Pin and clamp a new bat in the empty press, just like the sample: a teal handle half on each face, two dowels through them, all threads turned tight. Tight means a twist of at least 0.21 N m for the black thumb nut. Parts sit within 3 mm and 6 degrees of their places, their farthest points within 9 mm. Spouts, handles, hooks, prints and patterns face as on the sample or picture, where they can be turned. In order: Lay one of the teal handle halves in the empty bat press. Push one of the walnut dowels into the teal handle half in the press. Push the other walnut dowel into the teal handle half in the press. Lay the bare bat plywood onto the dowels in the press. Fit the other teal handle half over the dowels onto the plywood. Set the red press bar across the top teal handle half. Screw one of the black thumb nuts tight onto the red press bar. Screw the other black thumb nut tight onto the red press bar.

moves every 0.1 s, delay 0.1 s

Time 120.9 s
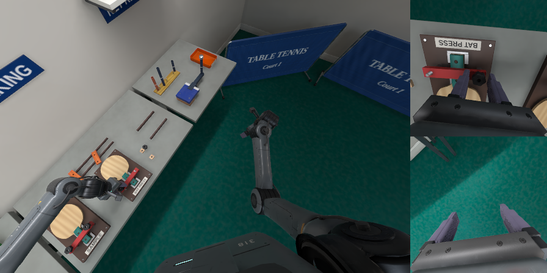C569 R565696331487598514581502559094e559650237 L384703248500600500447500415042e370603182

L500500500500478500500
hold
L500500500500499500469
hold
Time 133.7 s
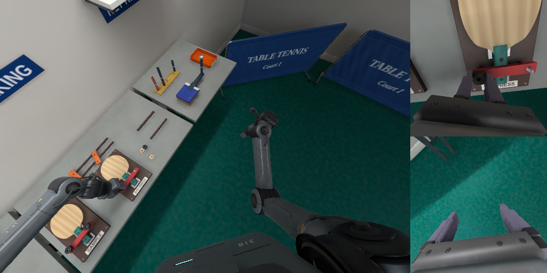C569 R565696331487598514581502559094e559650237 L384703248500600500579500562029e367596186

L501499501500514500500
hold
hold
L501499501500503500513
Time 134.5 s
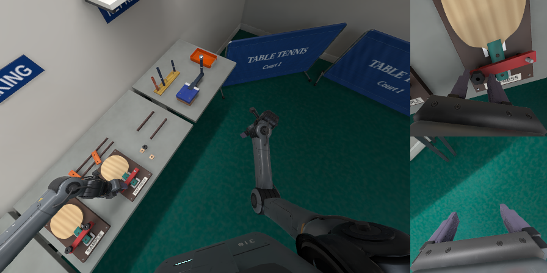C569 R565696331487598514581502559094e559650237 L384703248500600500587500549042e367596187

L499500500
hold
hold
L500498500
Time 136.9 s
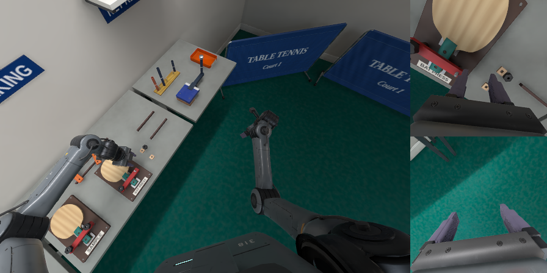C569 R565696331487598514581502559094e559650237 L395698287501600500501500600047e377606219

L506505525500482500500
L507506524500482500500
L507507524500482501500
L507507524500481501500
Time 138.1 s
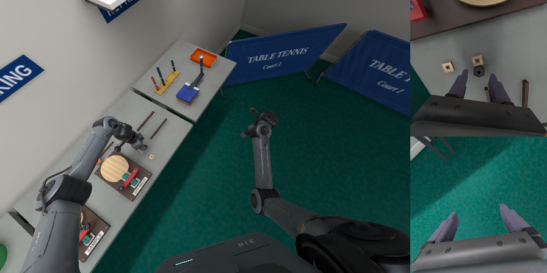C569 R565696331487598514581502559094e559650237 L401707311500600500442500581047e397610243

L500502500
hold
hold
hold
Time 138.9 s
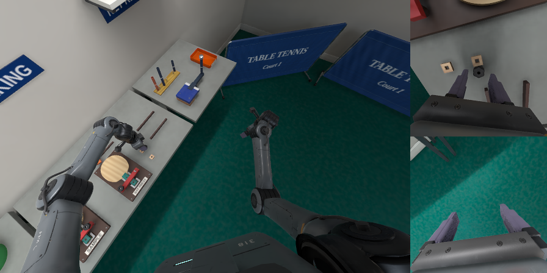C569 R565696331487598514581502559094e559650237 L401708311500600500441500581047e398610243

L501503500500490500500
L501504500500486500500
L500504500500484500500
L499504500500484500500
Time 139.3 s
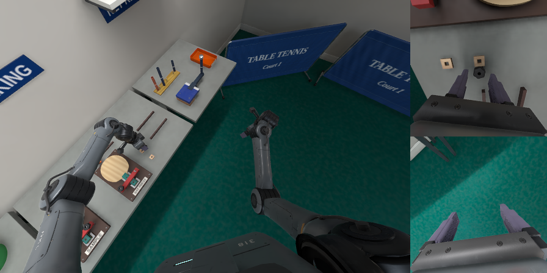C569 R565696331487598514581502559094e559650237 L401709311500600500428500569047e399611243

L500506500500487500500
L500510500500491500500
L500511500500495500500
L500510500
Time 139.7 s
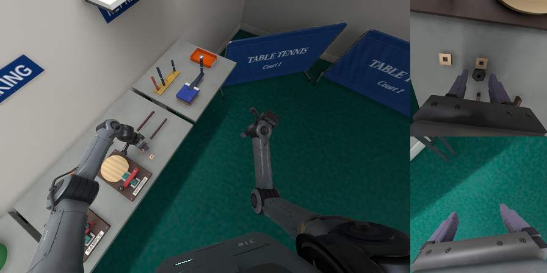C569 R565696331487598514581502559094e559650237 L401713311500600500417500556047e401613244

L500507501
L500504500
hold
hold
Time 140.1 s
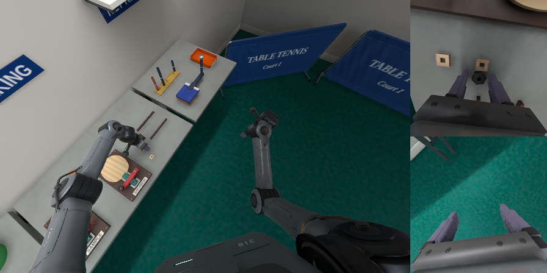C569 R565696331487598514581502559094e559650237 L401715311500600500417500555047e403614245

L500500500501500500460
L500500500501500500460
L500500500500500500460
hold
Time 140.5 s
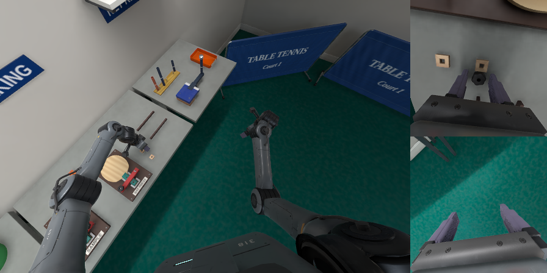C569 R565696331487598514581502559094e559650237 L401715310500600500417500555047e402614244

L501500501500500500460
L500500500500500500470
hold
hold
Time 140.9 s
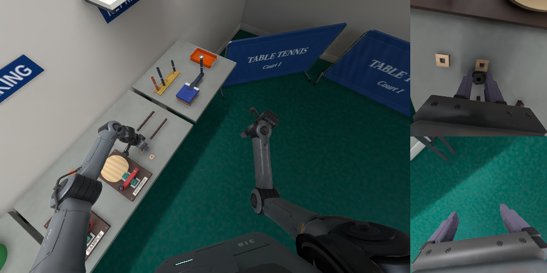C569 R565696331487598514581502559094e559650237 L401715311500600500417500555029e402614244

hold
hold
hold
L500498500
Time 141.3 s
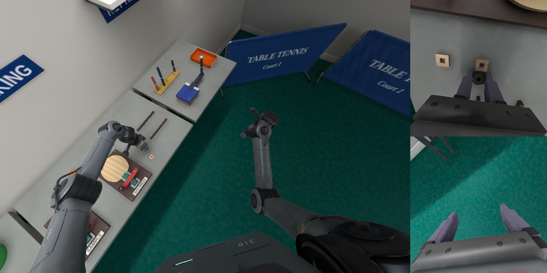C569 R565696331487598514581502559094e559650237 L401715311500600500417500555029e402614244

L500496500
L500492500500499500500
L500487498500498500500
L499484495500496500500
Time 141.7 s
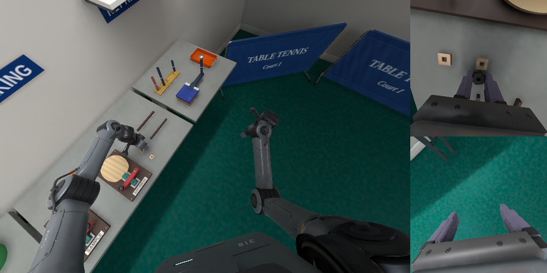C569 R565696331487598514581502559094e559650237 L401712311500600500416500554029e401614243

L498484492500493500500
L499485488499489500500
L499487485499486500500
L499489483500484500500
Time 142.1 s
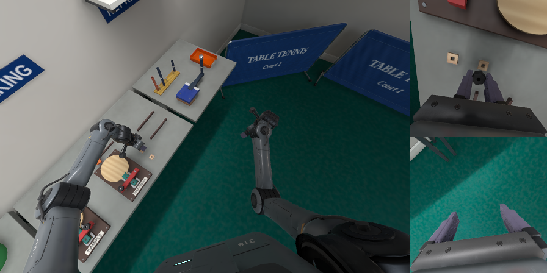C569 R565696331487598514581502559094e559650237 L401705306500600500410500543029e395613238

L498492481500482500500
L498493480500482500500e486499482
L498493481500482500500e484494484
L498493481500482499500e484493485
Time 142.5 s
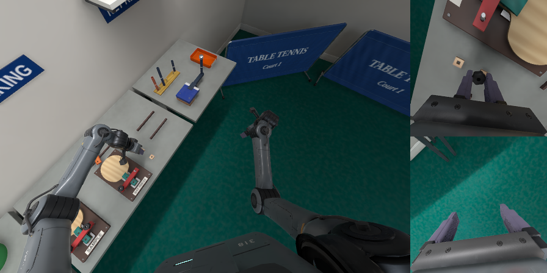C569 R565696331487598514581502559094e559650237 L400702298499600500402499517029e389614230

L499493480500482499500e485493485
L499493481500483500500e486492486
L498494481499483500500e487491487
L498494482500482499500e487490487
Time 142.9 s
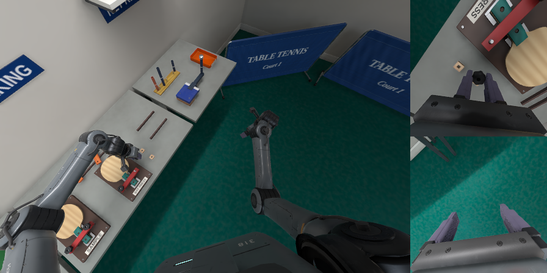C569 R565696331487598514581502559094e559650237 L399699290499600500400499490029e382611223

L498494481500482499500e487489486
L499494480500482500500e488488487
L499494481500482500500e488488487
L498495482500482500500e489488488
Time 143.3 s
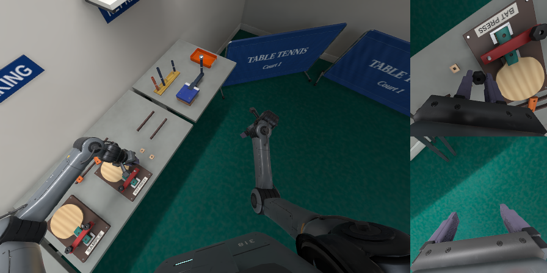C569 R565696331487598514581502559094e559650237 L399696281500600500407500463029e376606216

L498496482500483500500e490488488
L499498484500485499500e493492489
L499500487500488499500
L499502490500491500500
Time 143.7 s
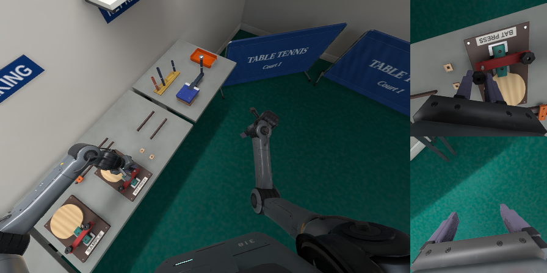C569 R565696331487598514581502559094e559650237 L398695274500600500419500442029e372601211

L499503494500494500500
L500504497
L500504499
L500503500
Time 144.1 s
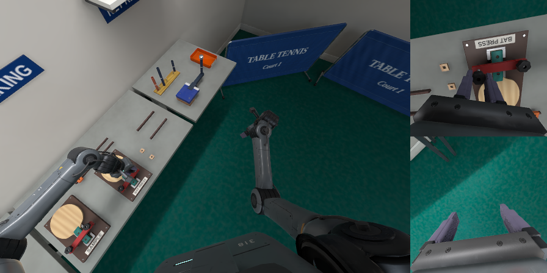C569 R565696331487598514581502559094e559650237 L398696271500600500423500436029e371601208

hold
hold
hold
hold
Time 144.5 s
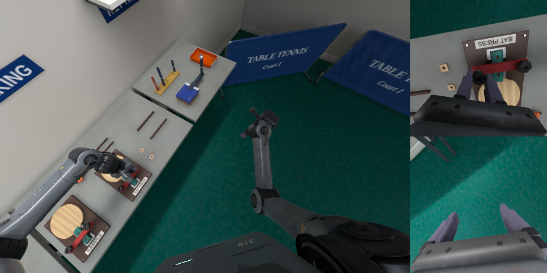C569 R565696331487598514581502559094e559650237 L398697271500600500423500436029e371602208

hold
hold
hold
hold
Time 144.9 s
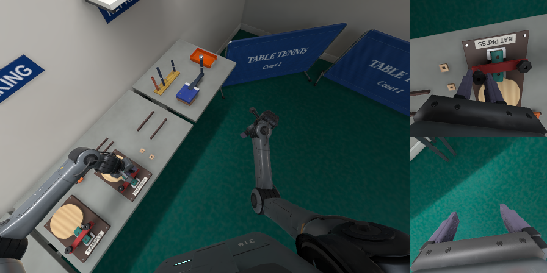C569 R565696331487598514581502559094e559650237 L398697271500600500423500436029e371602208

L500501500500499500500
L500503500
L499505500
L499506500
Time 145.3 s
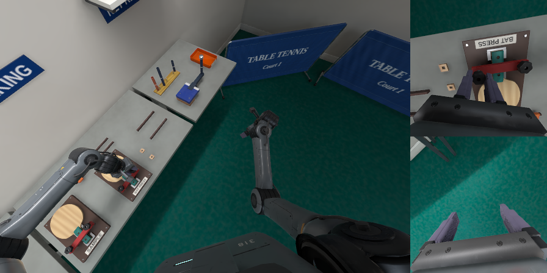C569 R565696331487598514581502559094e559650237 L398698271500600500424500435029e372602208

L500506500
L500506500
L500505500
L500505500
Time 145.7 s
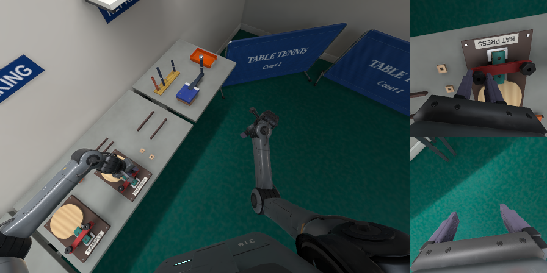C569 R565696331487598514581502559094e559650237 L397700271500600500424500435029e372603208

L500505500
L500504499
L500502500
hold
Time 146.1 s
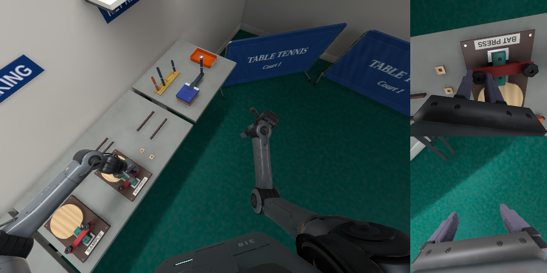C569 R565696331487598514581502559094e559650237 L398702271500600500424500435029e373604208

hold
L500502500500516500500
L500502500500533500500
L500502500500544500500
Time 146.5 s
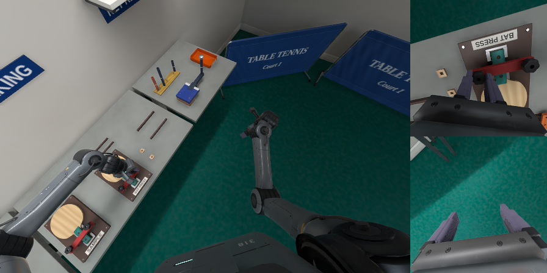C569 R565696331487598514581502559094e559650237 L398702271500600500414500449029e373604209

L500502500500551500500
L500502500500554500500
L500502500500552500500e498492505
L500502500500539500500
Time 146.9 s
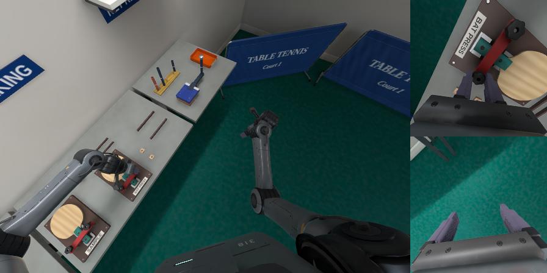C569 R565696331487598514581502559094e559650237 L398702271500600500402500522029e372602210

L500502500500526500500
L500502500500519500500
L500502500500518500500
L500502500500518500500
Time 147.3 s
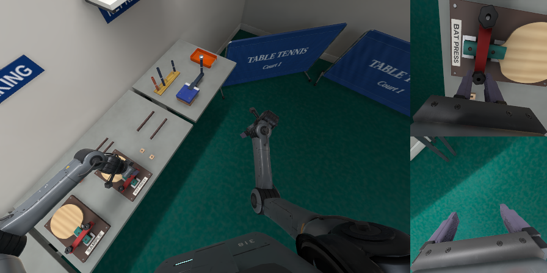C569 R565696331487598514581502559094e559650237 L398702271500600500418500558029e371600211

L501502500500521500500
L501502500500533500500
L501502500500547500500
L501502500500553500500
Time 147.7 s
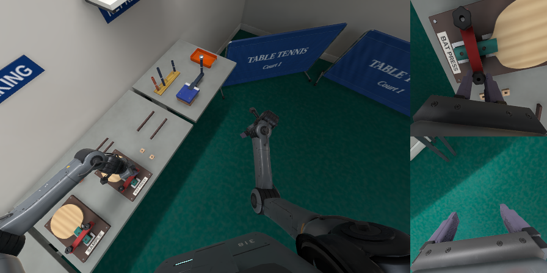C569 R565696331487598514581502559094e559650237 L398702271500600500450500587029e371599212

L501502500500552500500
L501502500500539500500e499494504
L501502500500526500500
L501502500500520500500
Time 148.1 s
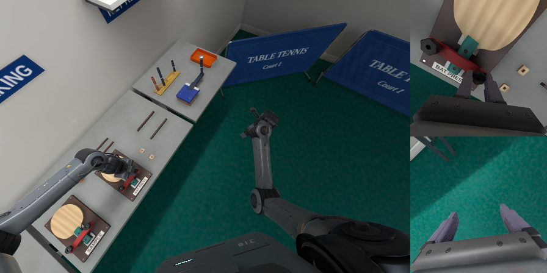C569 R565696331487598514581502559094e559650237 L398702271500600500513500599029e371597213

L501502500500518500500
L501502500500518500500
L501502500500521500500
L501502499500534500500
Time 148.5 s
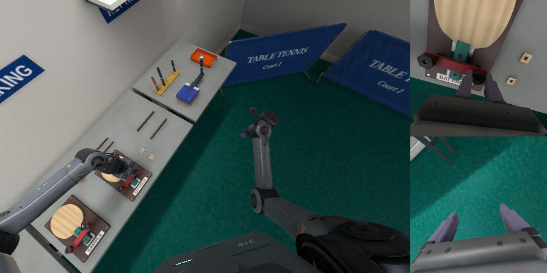C569 R565696331487598514581502559094e559650237 L398702271500600500541500591029e371596214

L501502499500544500500
L501502499500538500500
L501502499500526500500
L501502499500520500500
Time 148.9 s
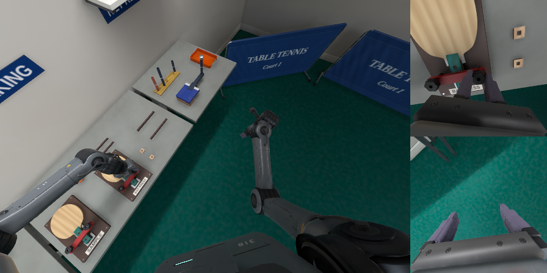C569 R565696331487598514581502559094e559650237 L398702271500600500582500558029e370594214

L500502499499518500500
L500500500500499500500
hold
hold
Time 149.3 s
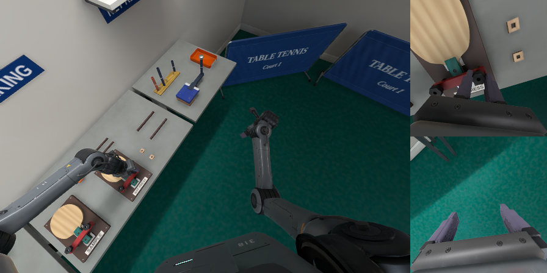C569 R565696331487598514581502559094e558650237 L397702271500600500587500549029e370594214

hold
hold
L501500499500516500500
L501501499499533501500
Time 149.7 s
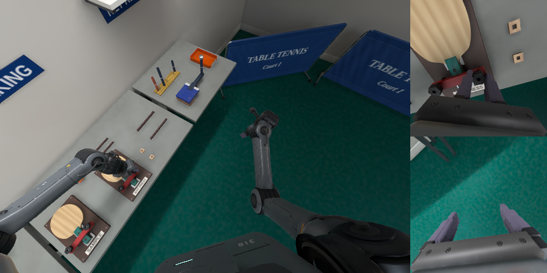C569 R565696331487598514581502559094e559650237 L398702271500600500587500549029e370594214

L501501499499544501500
L501501499500550500500
L500501499500552500500
L500501499500553500500
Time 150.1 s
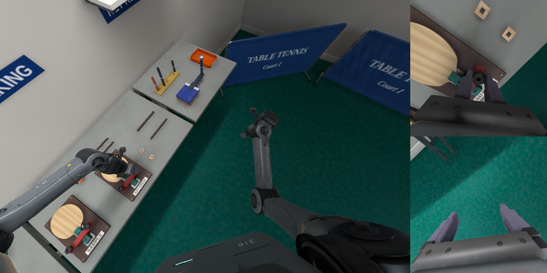C569 R565696331487598514581502559094e559650237 L398702271500600500598500480029e370592216

L500501499500553500500e500492507
L500501499500553501500
L500501499500553501500
L500501499500552500513
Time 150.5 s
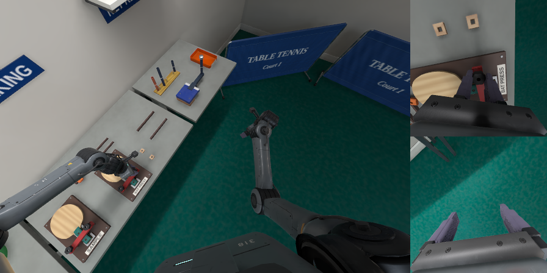C569 R565696332487598514581502559094e559650237 L398702271500600500553500415029e370589218

L500501499500546500500
L500501499500537500500
L500501499500522500500
L500501499500505500500
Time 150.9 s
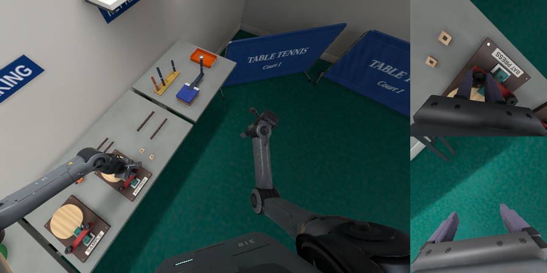C569 R565696332487598514581502559094e559650237 L398702271500600500493500400032e370587220

L500500501500485500500
L500499501500469500500
L500500500500457500500
L500500500500450501500e500504497
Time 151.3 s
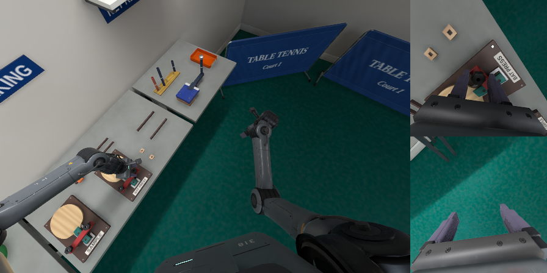C569 R565696331487598514581502559094e559650237 L398702271500600500522499402042e370588219

L500500500500448501500
L500500501501447500500
L499500499500447500500
L500500500500448500500
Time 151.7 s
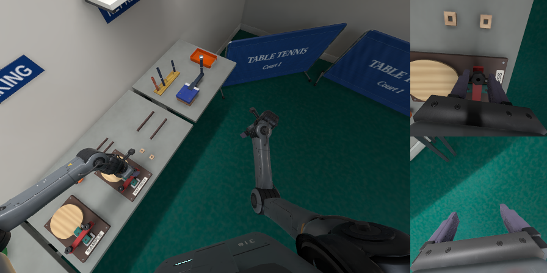C569 R565696331487598514581502559094e559650237 L398702271500600500585500448042e370591217

L501500501500448500500
L501500500500447500500
L500500500500447500500e500503497
L500500500500447500500
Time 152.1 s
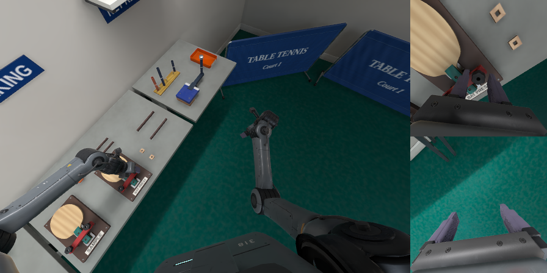C569 R565696331487598514581502559094e559650237 L398702271500600500597500525042e370594215

L500500500500447500500
L500500500500448500500
L500500500500448500500
L500500500500447501500
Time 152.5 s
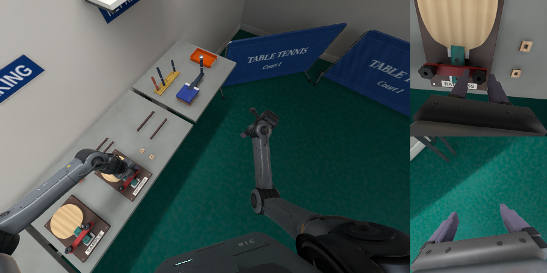C569 R565696331487598514581502559094e558650237 L398702271500600500549500587042e371596213

L500500500500447501500
L500500500500448500500e501503498
L500500500500447500500
L500500501500447500500
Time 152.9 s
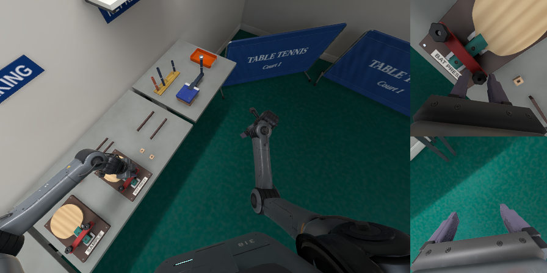C569 R565697331487598514581502559094e558650237 L398702271500600500481500598042e371598212

L500501500500448500500
L500500500500448500500
L500500500500447500500
L500500500500447500500e500503497
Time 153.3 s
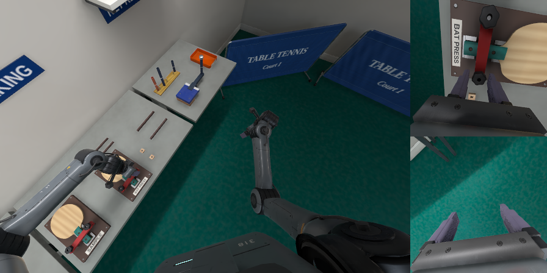C569 R570699333487598514581502558094e563652239 L402705273500600500416500555042e377603213

L500500500500447500500
L500500500500448500500
L500500500500448500500
L500500500500448500460
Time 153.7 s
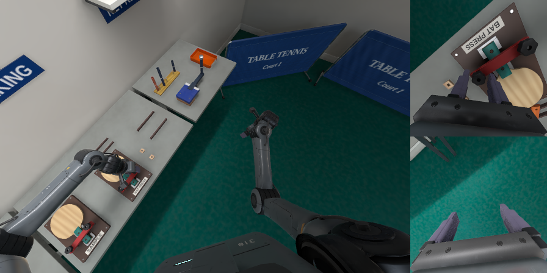C569 R565696331487598514581502559094e559650237 L398702271500600500405500468042e373603209

L500500500500454500460
L500500500500463500460
L500500500500478500462
hold
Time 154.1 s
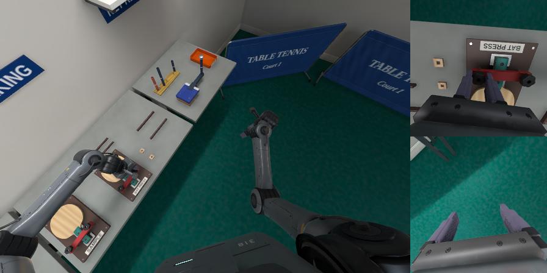C569 R565696331487598514581502559094e558650237 L398702271500600500443500418030e373606208

hold
hold
hold
hold
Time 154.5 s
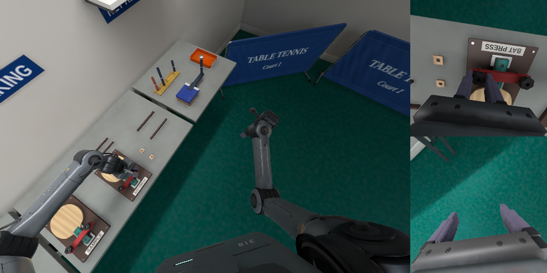C569 R565696331487598514581502559094e558650237 L398702271500600500445500417029e374606208

L500500500500515500500
L500500500500532500500e498494503
L500500500500542500500
L500500500500548500500
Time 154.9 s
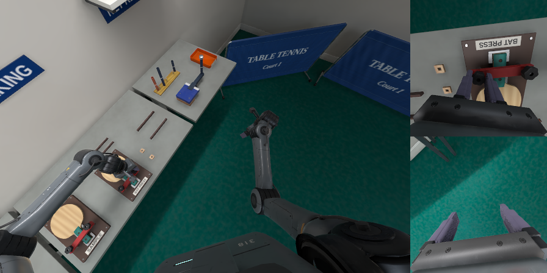C569 R565696331487598514581502559094e558650237 L398702271500600500421500438029e373605208

L500500500500551500500
L500500500500552500500
L500500500500552500500
L500500500500552500500e497492504
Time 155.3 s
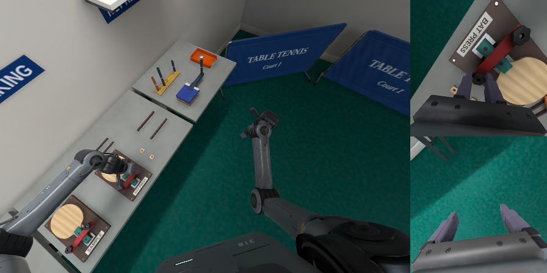C569 R565697331487598514581502559094e558650237 L398703271500600500401500511029e372603209

L501500500500551500500
L501500500500551500500
L501500500500552500500
L501500500500552500500
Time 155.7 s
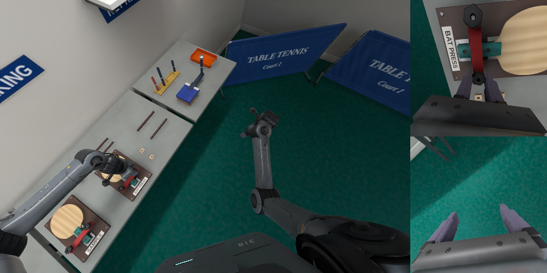C569 R565696331487598514581502559094e559650237 L397702271500600500437500578029e372600211

L501500500500552500500
L501500500500551500500e499493505
L502500499500551500500
L502500499500549500500
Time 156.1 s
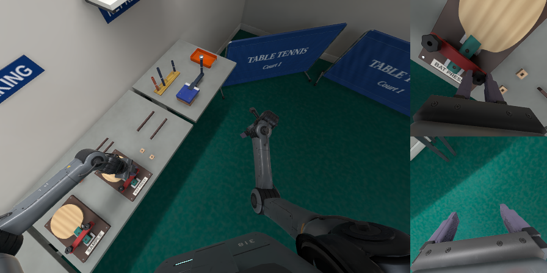C569 R565696331487598514581502559094e559650237 L397702271500600500511500599029e371598212

L502500499499538500500
L501500499499525500500
L501500499500518500500
L501500499500517500500
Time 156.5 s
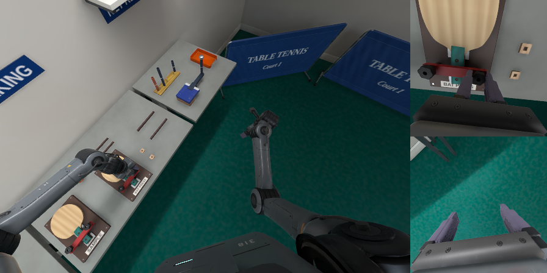C569 R565696331487598514581502559094e559650237 L397703271500600500558500581029e371596213

L501500499499517500500
L501500499499519500500
L501500499499531500500
L501500498499545500500e499493505
